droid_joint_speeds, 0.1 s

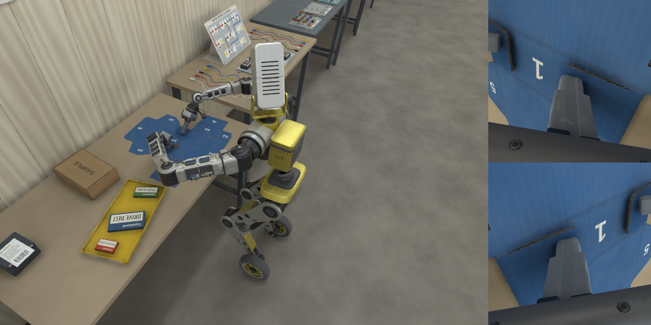R joints 79 28 -89 75 -72 52 -151, 549 -21 26, 11 62 -77, -17 78 60, 0. L joints 81 44 -93 84 -69 49 -152, 541 117 26, 19 -61 -77, 7 79 -61, 0. Torso joints 320. Base. Camera -373 1042 1199, 31 -62 -72, -88 -47 3

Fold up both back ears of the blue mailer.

[0.06, 0.09, 0.03, 0.09, 0.02, 0.06, 0.02, 1.00, 0.11, 0.07, -0.02, 0.10, -0.04, 0.09, 0.12, 1.00, -0.001, 0.000, 0.000, 0.00]
